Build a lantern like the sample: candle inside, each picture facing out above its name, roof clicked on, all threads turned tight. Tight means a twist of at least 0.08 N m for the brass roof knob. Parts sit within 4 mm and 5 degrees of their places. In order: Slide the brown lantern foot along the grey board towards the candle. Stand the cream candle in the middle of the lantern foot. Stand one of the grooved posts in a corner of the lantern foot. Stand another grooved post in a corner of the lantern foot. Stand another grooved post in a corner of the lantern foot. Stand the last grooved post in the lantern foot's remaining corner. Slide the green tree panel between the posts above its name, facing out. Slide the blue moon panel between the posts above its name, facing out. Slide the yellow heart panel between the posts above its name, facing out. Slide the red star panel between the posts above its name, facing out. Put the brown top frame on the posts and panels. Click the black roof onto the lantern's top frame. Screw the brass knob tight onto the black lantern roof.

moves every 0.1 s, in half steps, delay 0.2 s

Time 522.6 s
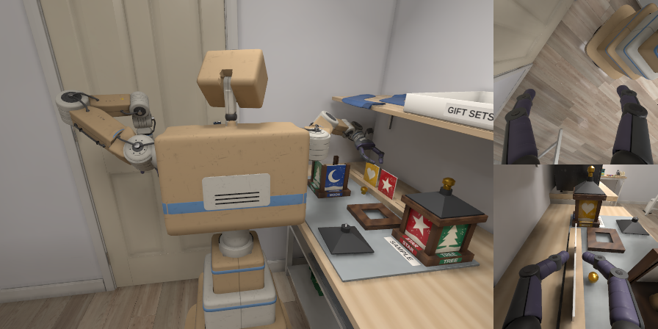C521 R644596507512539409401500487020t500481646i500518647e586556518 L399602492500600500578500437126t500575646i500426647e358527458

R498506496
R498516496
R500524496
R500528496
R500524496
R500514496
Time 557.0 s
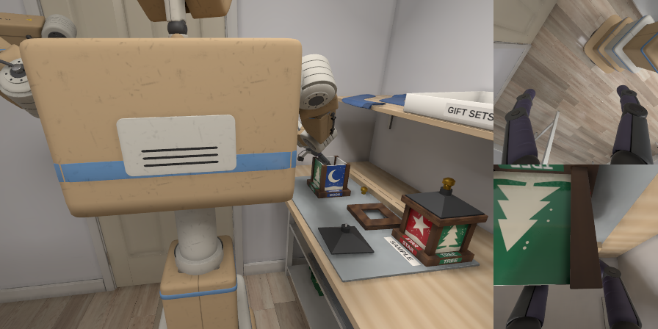C521 R596605522568572513486496599000t500495645i500508646e560550448 L378550438500600500578500437126t500575646i500426647e338474403

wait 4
Rt500509496i500485493
Rt500502499i500497499
Rt500498500i500502500
Rt500496500i500504500
Rt500491500i500507500
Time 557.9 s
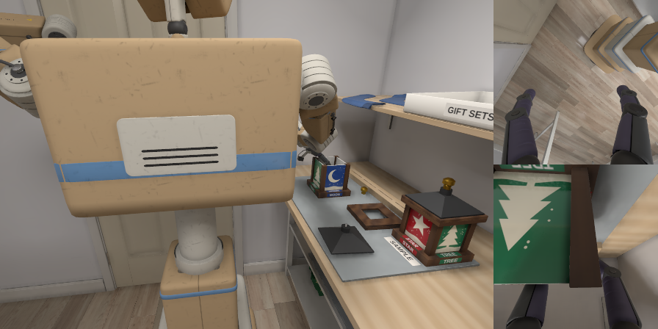C521 R596605522568572513486496599000t500494646i500509646e560550448 L378550438500600500578500437126t500575646i500426647e338474403

Rt500489500i500510500
Rt500492500i500506500
hold
hold
hold
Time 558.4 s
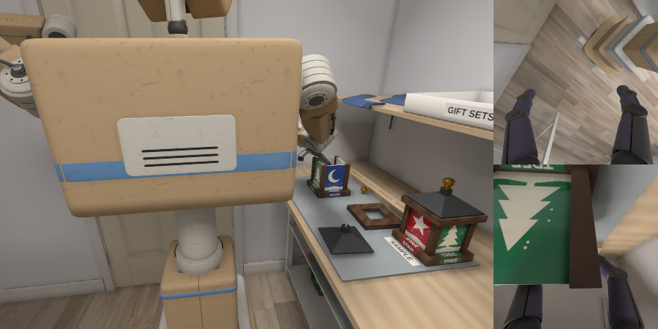C521 R596605522568572513486496599017t500483646i500517646e560550448 L378550438500600500578500437126t500575646i500426647e338474403

R502486496
R500472496
R502454496
R502440496502502502500
R501434494511510507500
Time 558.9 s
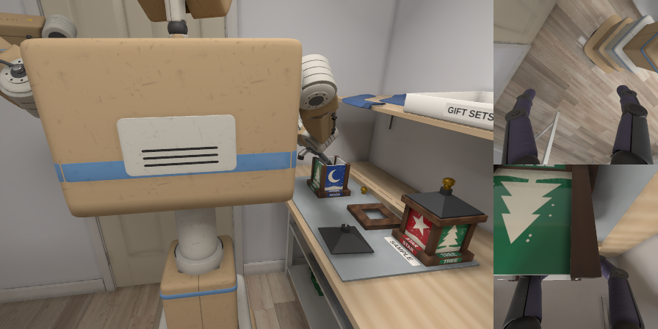C521 R596603522568572513486496599020t500481646i500518646e562550448 L378550438500600500578500437126t500575646i500426647e338474403

R501434488522522514500
R502452480535538524500
R501472474548552535500
R501494470553564540500
R500508466553570544500
